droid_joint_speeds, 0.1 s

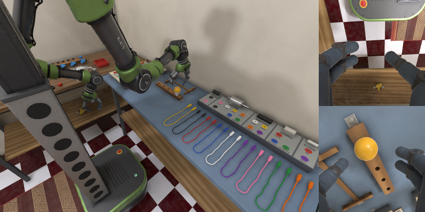R joints -16 17 85 -16 -79 -145, 580 -96 907, -21 8 -98, -92 33 22, 71, tips 0 -45 145, 12 43 146, -12 43 146. L joints -7 -39 104 0 -104 0, 105 219 739, 0 0 -100, -99 12 0, 40, tips 0 29 145, 12 -28 147, -12 -28 146. Torso joints 716. Base. Camera -30 -646 1413, 48 58 -65, 77 -64 0

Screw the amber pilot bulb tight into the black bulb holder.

[0.00, 0.00, 0.00, 0.00, 0.00, 0.00, 0.44, 0.000, 0.000, 0.000, 0.000, 0.000, 0.000, 0.000, 0.000, 0.000, -0.01, 0.00, 0.00, 0.01, 0.00, 0.01, 0.68, 0.000, 0.000, 0.000, 0.000, 0.000, 0.000, 0.000, 0.000, 0.000, 0.000, 0.000, 0.000, 0.00]
